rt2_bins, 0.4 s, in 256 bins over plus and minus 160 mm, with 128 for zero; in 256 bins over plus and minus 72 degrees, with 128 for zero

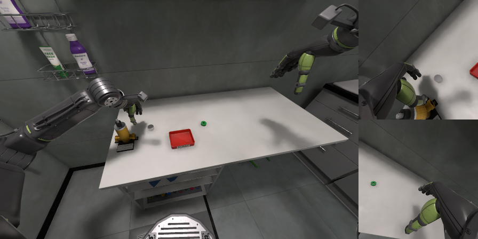R 474 -365 307, 0 0 -100, 100 0 0, 96, tips 15 -12 123, 21 106 124, 4 106 125, -13 107 122, -28 104 102. L 520 188 116, 1 0 -100, -100 4 -1, 51, tips 15 -13 124, 24 -80 126, 6 -80 125, -10 -40 64, -21 -39 60. Camera 105 -3 493, 72 -1 -69, -2 -100 0

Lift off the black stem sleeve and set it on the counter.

0 128 128 128 128 128 128 0 128 128 128 128 128 128 128 128 128 128 128 128 128 128 128 103 166 160 128 128 130 117 128 128 128 128 128 128 128 128 128 128 128 129 128 128 128
